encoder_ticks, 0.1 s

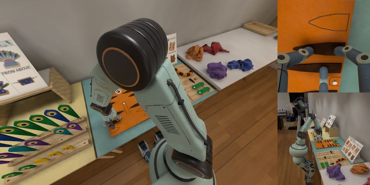R joints -34 25 121 -13 26 -14, 314 238 43, 0 1 -100, 51 86 1, 46, tips 0 -31 146, 27 15 146, -27 15 146. Torso joints 216. Base. Head -28 55. Camera 38 176 692, 50 -27 -82, -47 -88 0
1656,2336,3422,1902,2342,1891,46,0,-31,146,27,15,146,-27,15,146,216,0,0,2048,1727,2678

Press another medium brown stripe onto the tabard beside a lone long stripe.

1657,2333,3424,1902,2341,1891,46,0,-31,147,26,15,146,-27,15,147,215,0,0,2048,1728,2678
